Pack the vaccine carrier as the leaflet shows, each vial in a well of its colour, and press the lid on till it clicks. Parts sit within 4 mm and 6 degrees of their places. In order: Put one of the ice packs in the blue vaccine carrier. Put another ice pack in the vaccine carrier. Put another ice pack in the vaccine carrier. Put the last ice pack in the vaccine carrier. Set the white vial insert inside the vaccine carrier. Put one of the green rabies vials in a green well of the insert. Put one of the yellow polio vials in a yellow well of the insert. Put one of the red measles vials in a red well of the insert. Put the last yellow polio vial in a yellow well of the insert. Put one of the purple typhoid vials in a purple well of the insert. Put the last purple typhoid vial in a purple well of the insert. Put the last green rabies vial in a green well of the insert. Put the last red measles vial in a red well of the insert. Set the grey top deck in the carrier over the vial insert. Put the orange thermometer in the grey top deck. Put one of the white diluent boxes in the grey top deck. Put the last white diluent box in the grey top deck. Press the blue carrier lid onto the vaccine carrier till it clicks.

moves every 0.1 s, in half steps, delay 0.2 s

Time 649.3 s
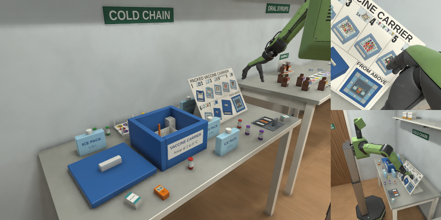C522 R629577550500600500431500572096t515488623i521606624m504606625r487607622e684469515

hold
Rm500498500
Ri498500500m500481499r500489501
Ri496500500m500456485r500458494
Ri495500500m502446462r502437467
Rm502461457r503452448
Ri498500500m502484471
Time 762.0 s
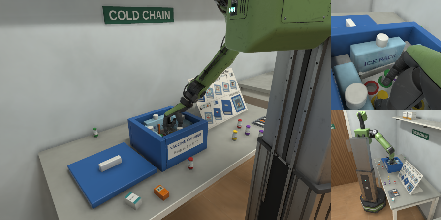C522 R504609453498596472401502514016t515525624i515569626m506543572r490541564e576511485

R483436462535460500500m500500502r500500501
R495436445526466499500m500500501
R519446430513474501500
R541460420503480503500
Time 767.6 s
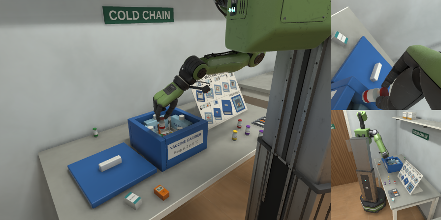C522 R493579426478593530416498447008t515530624i516560626m507545562r490543556e587528465

R418498557501542497500
R422510566503532503500
R442514557504516505500
R465512540505502506500
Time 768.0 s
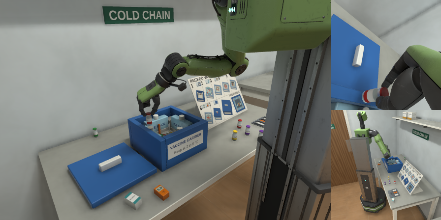C522 R477579438493594535403501477008t515530624i516560626m507545562r490543556e567537466

R485506520
hold
hold
hold
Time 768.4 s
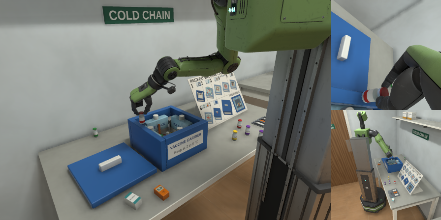C522 R472581444491593537402499478008t515530624i516560626m507545562r490543556e564535469

R500500500 B500500499
B500500490
B500500473
R503500501 B500500454
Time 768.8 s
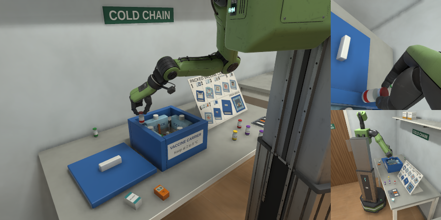C522 R473581444491593537402499479008t515530624i516560626m507545562r490543556e565535470

B500500442
B500500437
B500500440
R500498500 B500500451
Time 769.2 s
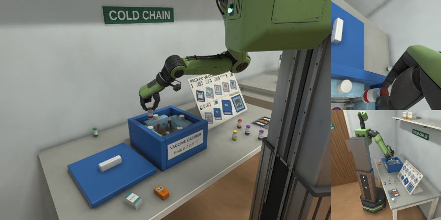C522 R485581459496593538400499494008t515530624i516560626m507545562r490543556e579535470

B500500468
R497500499
R497500497
R497500497
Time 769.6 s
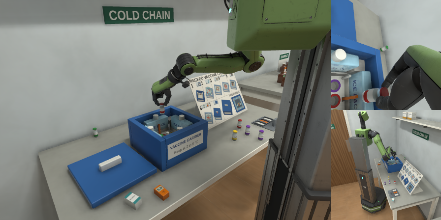C522 R494581468500593538400498504008t515530624i516560626m507545562r490543556e589535469

hold
hold
hold
R498510496498498501500
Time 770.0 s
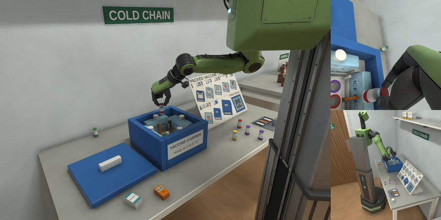C522 R493581467500593538400499504008t515530624i516560626m507545562r490543556e588535468

R495524494495496504500
R491544489494496505500
R490558487492494506500
R490568487493492508500
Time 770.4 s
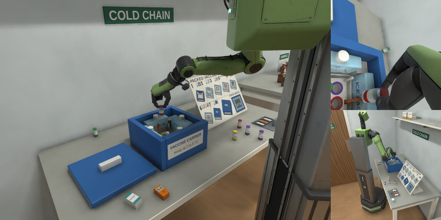C522 R492586466497593535400497502008t515530624i516560626m507545562r490543556e589537465

R497572493494492507500
R506576504500492500500
R513572514505492496500
R514554516506494495500
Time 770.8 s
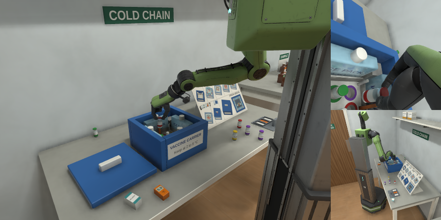C522 R491601464493594532400494496008t515530624i516560626m507545562r490543556e590541457

R510534513505496496500
R505514506503498497500
hold
R500500500
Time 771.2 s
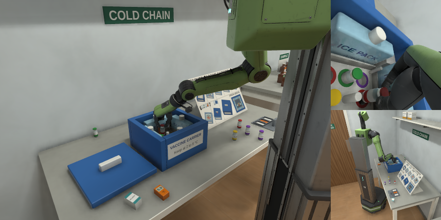C522 R493609467495593535400497493008t515530624i516560626m507545562r490543556e590543455

R500500500
hold
R500502500
R500508500
R500514500
R500518500
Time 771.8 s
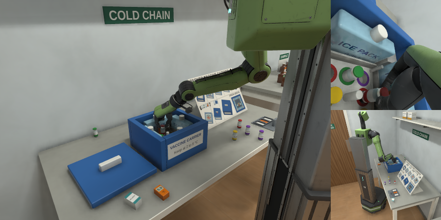C522 R493610467495593535400497493008t515530624i516560626m507545562r490543556e590543455

R500520500500498500500
R500520500
R499514498
hold
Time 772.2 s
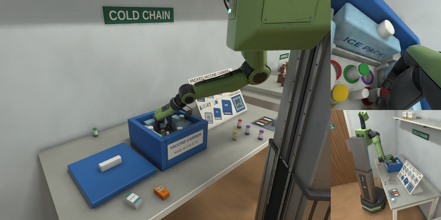C522 R493614467495593535400497492008t515530624i516560626m507545562r490543556e589544453

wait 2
R500500500t501506499i501494498
R500502500t500501500i500499500
Rt500499500i500501500
Rt500497500i500503500
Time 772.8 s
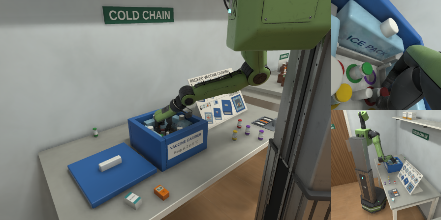C522 R493615467495593535400497492008t515529624i516561626m507545562r490543556e588545453

Rt500496500i499503500
R500498500t500495500i499508500m500500502r500499502
R500484500t500498500i500506500m500497504r500499505
R502470499498502501500t500501500i500503499m500500505r500499506
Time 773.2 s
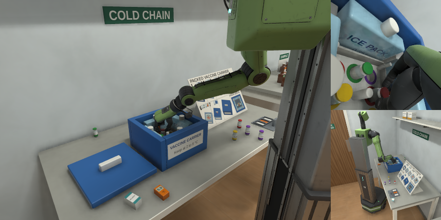C522 R493615467495593535400497492013t515526624i515563626m507545562r490543556e588545452

R511460495488514503500t500498500i500503499m500500506r500499506
R520456491477528504500m500500506r500499505
R526458490472536502500i500502500m500500502
R530464493474540501500m499500502r500499502
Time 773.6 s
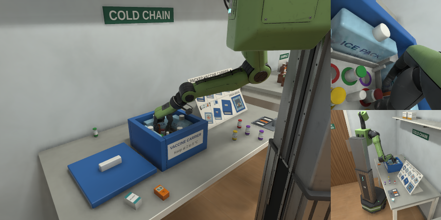C522 R495608466495595530400496499018t515524624i515570625m507544569r490541563e592541457

R531470497475540498500m499500502
R535472500479540496500m500500502
R538474501481538497500m500500502
R536474501483538497500
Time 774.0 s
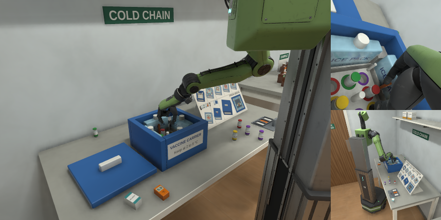C522 R501601465502599513404498528020t515522624i515572625m506543572r490540566e596535463

R538474501487538495500
R538476502489538494500
R541476503491538495500
R542478505493538494500
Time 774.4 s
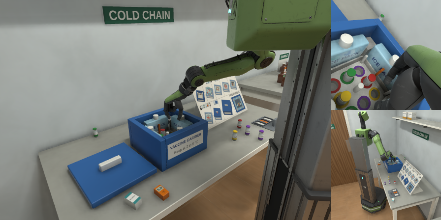C522 R508596464506600502413504550020t515522624i515572625m506543574r490540566e598530468

R544480505495540494500
R545484508497542493500
R548486509498544495500
R551488510499544494500
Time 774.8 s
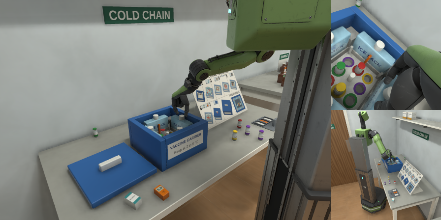C522 R518591465509599493434511574020t515522624i515572625m506543574r490540566e600523473

R556494512499546494500
R560500512502550495500
R565506513502552495500
R567512512504552494500
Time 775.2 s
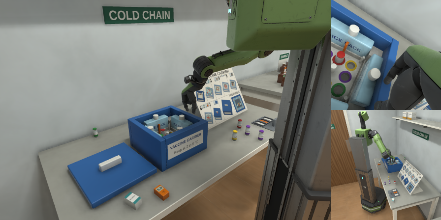C522 R529589468510599490462513591020t515522624i515572625m506543574r490540566e603519475

R571522512505554496500
R575532510505556496500
R578540509505554496500
R585544508506552493500
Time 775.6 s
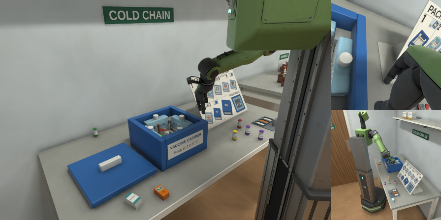C522 R544593470508599489500511599020t515522624i515572625m506543574r490540566e608518471

R595550508508546488500
R605556505507540481500
R605554503504528474500
R593546502499514470500
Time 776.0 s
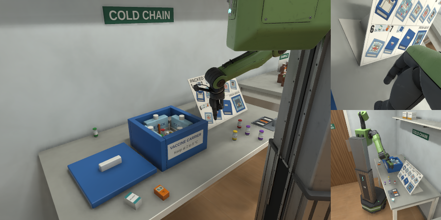C522 R563603472511599490535505593020t515522624i515572625m506543574r490540566e613519464

R566532501497504475500
R542518501496502482500
R520508500498500490500
hold
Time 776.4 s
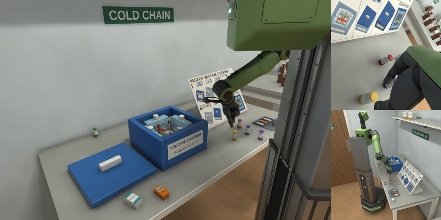C522 R580611472527595488545498590020t515522624i515572625m506543574r490540566e615522458

hold
hold
R498510501500502500500
R498524501498504501500
R500536500498504501500
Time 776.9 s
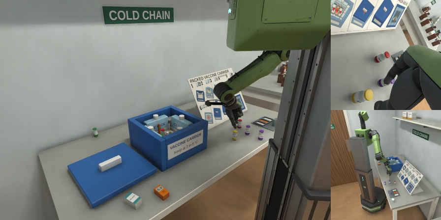C522 R582612472530594488544497590020t515522624i515572625m506543574r490540566e615523458

R500542500496504502500t500505500i500496500
R500536500498504501500
R500526500t500505500i500495500
R500514500499502498500t500505500i500495500
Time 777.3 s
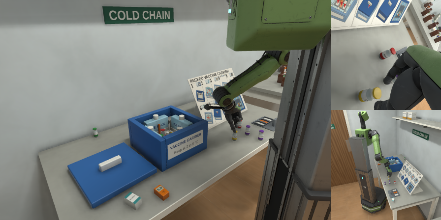C522 R582619472529594485547499588017t515524624i515570625m506543574r490540566e613527455

R500506500500500500500t500504500i500495500
R500500500t500504500i500495500
Rt500504500i500495500
Rt500501499i500498499
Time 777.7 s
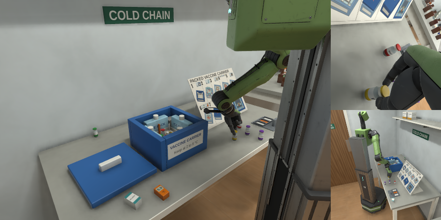C522 R582622472530594484548500588009t515530625i515565626m506543574r490540566e612528454

Rt501506498i501494498m500500499r500500499
Rt501510497i502490497m500500497r500500497
Rt501512497i502490497
R500498500i501490497m500500497r500500497
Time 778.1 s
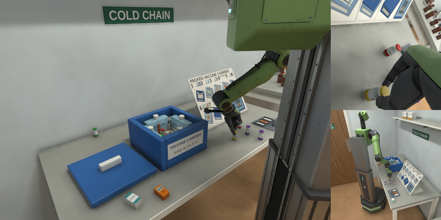C522 R582622472529594484548500588007t515531624i516563625m506543573r490540565e612528454

R500486500500498500500m500500497r500500497
R496472500502496499500m500500497r500500497
R477458504500488500500m500500497r500500497
R455446512499480498500
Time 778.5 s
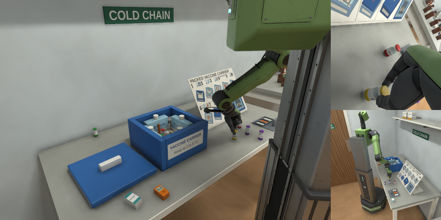C522 R582620472530594485547499588006t515531624i515562625m506544569r490540561e613527455

R426434520499472498500m500500497r500501497
R403426524500464500500
R392422524498458501500m500500497
R392422524498454501500m500501498r500501499
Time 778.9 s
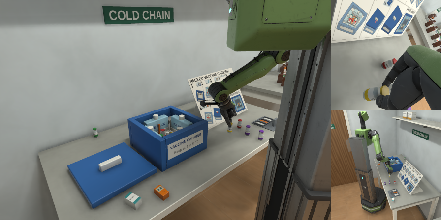C522 R571608475532594490533499595006t515531624i515562625m506544566r490541557e609524463

R395424521498450501500
R402428516498448501500
R408434511498448501500m500501499r499502499
R413442506498446501500
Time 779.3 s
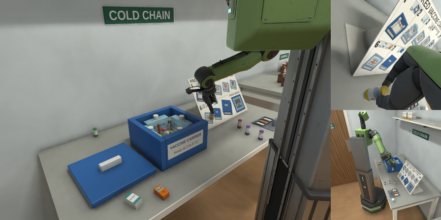C522 R549592480533594500499501600007t515531624i515562625m506545563r490542556e600522474

R418456502498446501500
R424468497496446500500
R431482492496444500500
R435492487495444502500
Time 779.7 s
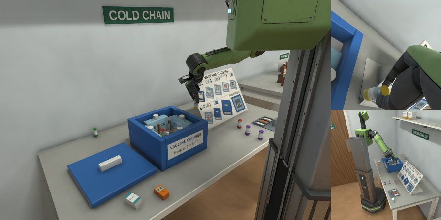C522 R533582482532594510466502594007t515531624i515562625m506545562r489544555e594521480

R441498485496446502500
R446502483498448501500
R452506482498450501500
R458510479500452500500
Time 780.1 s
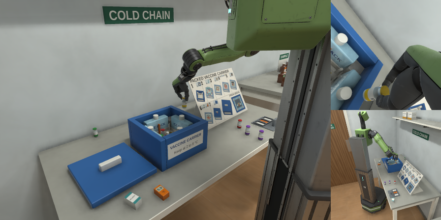C522 R517580480525595519429505570007t515531624i515562625m506545562r489544555e591521482

R462514480500454500500
R467518480501456502500
R472522482502460504500
R477526482502464504500
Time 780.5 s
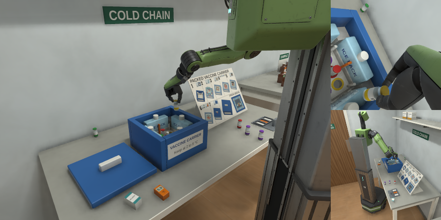C522 R509582476519595526411505545007t515531624i515562625m506545562r489544555e591523480

R481532482502466504500
R484538483503470503500
R488548488503474501500
R493558494503476503500
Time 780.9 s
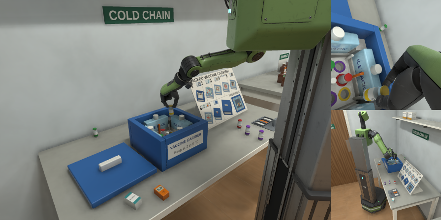C522 R503588473508595531401503516007t515531624i515562625m506545562r489544555e593528474

R496568502502482504500
R499574507500486504500
R499564507500492504500
R500546504499496503500
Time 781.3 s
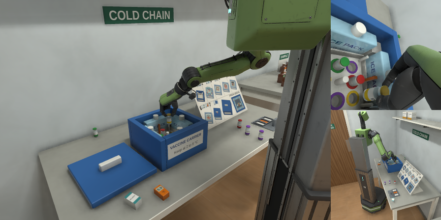C522 R501599472502594534400502502007t515531624i515562625m506545562r489544555e594532468

R499522503
R500506500
hold
hold
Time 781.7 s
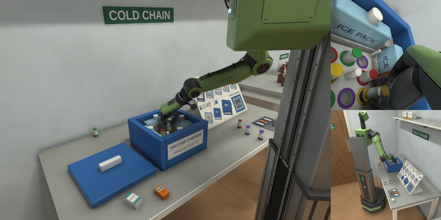C522 R501609473499594534400500498007t515531624i515562625m506545562r489544555e594536463

R502504499499498503500
R504508500
R504514500500498500500
R500516500
R499520498
